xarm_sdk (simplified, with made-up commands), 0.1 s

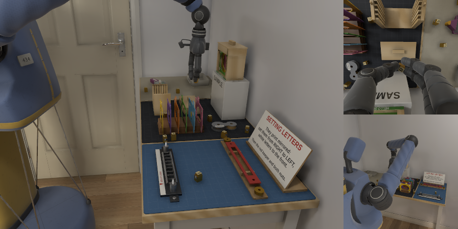R 819 146 153, -5 2 -100, -13 99 3, 6, tips 0 -15 175, 15 9 176, -15 17 178. Base. Camera 792 -1012 481, -6 91 -41, 100 7 0
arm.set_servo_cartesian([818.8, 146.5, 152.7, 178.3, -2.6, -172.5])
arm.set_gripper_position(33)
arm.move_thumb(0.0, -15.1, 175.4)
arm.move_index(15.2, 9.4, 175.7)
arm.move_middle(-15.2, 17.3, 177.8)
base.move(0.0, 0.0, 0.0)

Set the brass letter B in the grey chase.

arm.set_servo_cartesian([811.7, 87.3, 166.6, 178.7, -3.2, -178.5])
arm.set_gripper_position(0)
arm.move_thumb(0.0, -8.4, 172.9)
arm.move_index(15.2, 9.6, 175.5)
arm.move_middle(-15.2, 8.3, 174.8)
